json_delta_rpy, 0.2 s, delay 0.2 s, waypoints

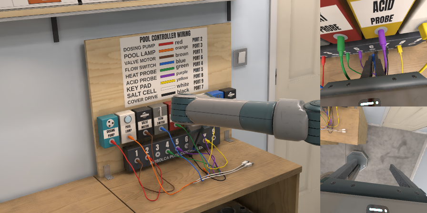R 424 -378 560, 0 0 -100, 0 -100 0, 128. L 794 170 66, 48 1 -88, 1 -100 0, 10. Base. Camera -643 1184 783, 82 -49 -29, -53 -85 -5

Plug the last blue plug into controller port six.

{"right": {"position": {"x": 0.0, "y": 0.6, "z": 0.2}}, "left": {"position": {"x": 3.2, "y": 0.0, "z": 0.9}, "rotation": {"roll": 0.1, "pitch": 0.2, "yaw": -0.5}, "grip": 0.04}}
